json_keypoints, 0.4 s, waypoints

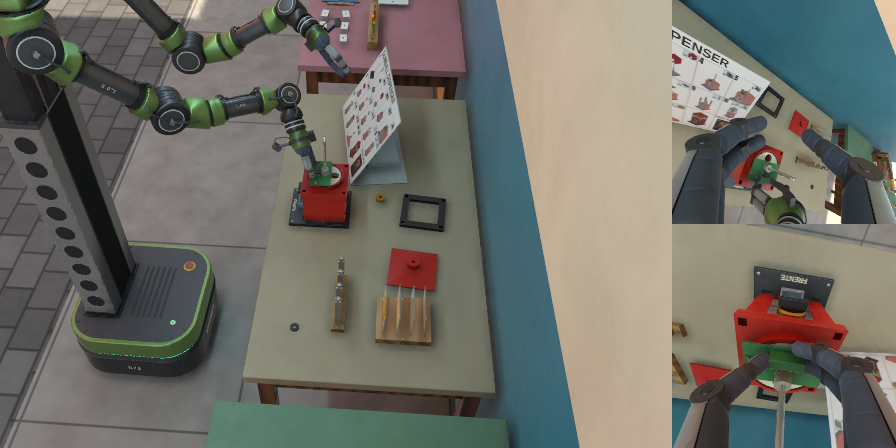R 672 5 179, 26 0 -97, -24 97 -7, 28, tips 0 -23 146, 12 17 144, -12 27 146. L 760 166 432, 67 -29 -68, 21 -80 56, 38, tips 0 28 146, 12 -27 146, -12 -27 146. Base. Camera 869 -1455 1538, -6 67 -74, 100 8 0
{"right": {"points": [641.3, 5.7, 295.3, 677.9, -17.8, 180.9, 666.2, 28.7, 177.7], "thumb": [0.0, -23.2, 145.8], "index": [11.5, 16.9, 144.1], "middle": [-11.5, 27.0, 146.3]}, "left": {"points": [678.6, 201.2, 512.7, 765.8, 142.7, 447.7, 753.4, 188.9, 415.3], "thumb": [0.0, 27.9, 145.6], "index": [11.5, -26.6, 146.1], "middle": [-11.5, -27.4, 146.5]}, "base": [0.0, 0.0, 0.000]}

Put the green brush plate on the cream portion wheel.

{"right": {"points": [641.4, 6.5, 290.0, 676.2, -9.6, 175.1, 668.2, 22.1, 172.9], "thumb": [0.0, -11.3, 142.6], "index": [11.5, 17.0, 144.1], "middle": [-11.5, 6.3, 139.6]}, "left": {"points": [678.4, 201.2, 512.8, 765.6, 142.5, 447.9, 753.2, 189.1, 415.3], "thumb": [0.0, 28.2, 145.7], "index": [11.5, -26.7, 146.1], "middle": [-11.5, -27.6, 146.4]}, "base": [-0.2, 0.1, 0.000]}
